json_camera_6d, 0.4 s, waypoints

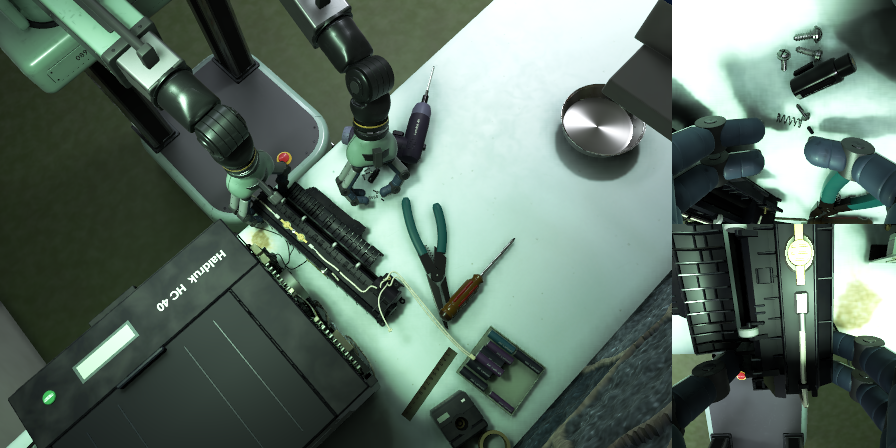R -127 -44 1008, 16 37 91, -69 70 -17, 56, tips 0 -37 145, 12 36 146, -12 36 146. L 71 -48 1015, 7 74 67, 97 -21 13, 24, tips 0 21 129, 12 -20 130, -12 -20 130. Camera 1765, -9 -32 -94
{"right": {"position": [-0.127, -0.044, 1.008], "rotation": [0.707, 0.602, -0.370, -0.689, 0.705, -0.169], "gripper": 0.056, "thumb": [0.000, -0.037, 0.145], "index": [0.012, 0.036, 0.146], "middle": [-0.012, 0.036, 0.146]}, "left": {"position": [0.071, -0.048, 1.015], "rotation": [-0.240, -0.643, 0.727, 0.968, -0.213, 0.131], "gripper": 0.024, "thumb": [0.000, 0.021, 0.129], "index": [0.012, -0.020, 0.130], "middle": [-0.012, -0.020, 0.130]}}

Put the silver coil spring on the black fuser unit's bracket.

{"right": {"position": [-0.128, -0.043, 1.007], "rotation": [0.700, 0.609, -0.372, -0.695, 0.700, -0.164], "gripper": 0.042, "thumb": [0.000, 0.001, 0.131], "index": [0.012, 0.005, 0.138], "middle": [-0.012, 0.005, 0.138]}, "left": {"position": [0.072, -0.046, 1.027], "rotation": [-0.233, -0.646, 0.727, 0.970, -0.205, 0.128], "gripper": 0.024, "thumb": [0.000, 0.021, 0.129], "index": [0.012, -0.020, 0.130], "middle": [-0.012, -0.020, 0.130]}}
